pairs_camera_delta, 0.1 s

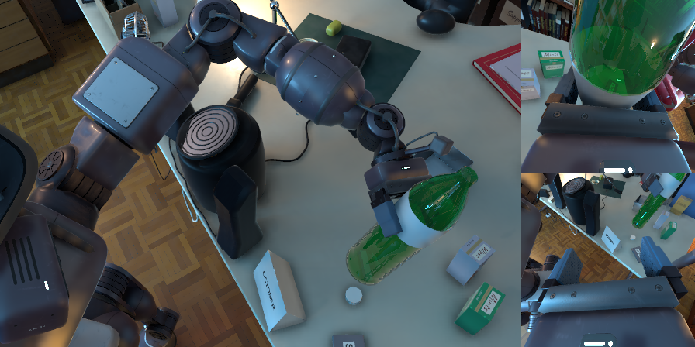R -125 285 540, 35 -60 72, 91 6 -40, 94. L 248 81 759, 23 93 -30, -92 11 -38, 78. Camera 946, -8 -55 -83

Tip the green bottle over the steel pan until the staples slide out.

R: position x=+0 y=+0 z=+0 | L: position x=-4 y=-26 z=+13 rotation rx=-1.4 ry=-13.0 rz=+4.8 grip=-4
